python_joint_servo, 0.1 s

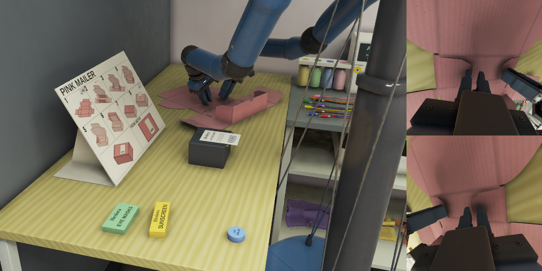R joints -8 31 51 27 -77 -8, 613 -44 29, 5 45 -89, 19 -88 -44, 15. L joints -8 24 63 25 -79 17, 594 56 29, 9 -42 -90, 19 -88 43, 15. Torso joints 697. Base. Camera -668 979 617, 73 -53 -43, -57 -82 3
right.servo_j([-0.133, 0.540, 0.891, 0.473, -1.339, -0.139])
right.gripper.move(0.015)
left.servo_j([-0.131, 0.422, 1.094, 0.428, -1.372, 0.289])
left.gripper.move(0.015)
torso.move(0.697)
base.move(0.000, 0.000, 0.000)

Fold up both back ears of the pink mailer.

right.servo_j([-0.136, 0.532, 0.931, 0.450, -1.364, -0.120])
left.servo_j([-0.133, 0.421, 1.115, 0.415, -1.396, 0.303])
